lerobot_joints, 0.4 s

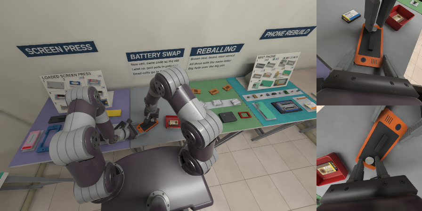R joints -23 22 32 102 0 23 44, 386 -53 46, 1 1 -100, 37 93 1, 35. L joints 2 33 41 123 -54 -59 161, 339 42 22, 35 -69 -64, -89 -45 0, 77. Torso joints 688. Base. Camera 14 -15 734, 57 -12 -81, -21 -98 0
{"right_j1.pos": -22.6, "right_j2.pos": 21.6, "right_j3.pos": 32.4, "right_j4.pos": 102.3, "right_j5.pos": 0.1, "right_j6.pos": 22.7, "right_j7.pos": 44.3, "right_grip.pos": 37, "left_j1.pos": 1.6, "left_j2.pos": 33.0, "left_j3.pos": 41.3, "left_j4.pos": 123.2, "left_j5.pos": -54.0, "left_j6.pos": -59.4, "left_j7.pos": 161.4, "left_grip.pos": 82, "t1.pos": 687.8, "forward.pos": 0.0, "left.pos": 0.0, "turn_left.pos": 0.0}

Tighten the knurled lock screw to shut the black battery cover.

{"right_j1.pos": -22.7, "right_j2.pos": 21.6, "right_j3.pos": 32.3, "right_j4.pos": 102.1, "right_j5.pos": -0.3, "right_j6.pos": 23.3, "right_j7.pos": -8.4, "right_grip.pos": 37, "left_j1.pos": 1.4, "left_j2.pos": 32.9, "left_j3.pos": 41.3, "left_j4.pos": 123.3, "left_j5.pos": -53.5, "left_j6.pos": -59.5, "left_j7.pos": 161.3, "left_grip.pos": 71, "t1.pos": 687.9, "forward.pos": -0.1, "left.pos": 0.1, "turn_left.pos": 0.0}
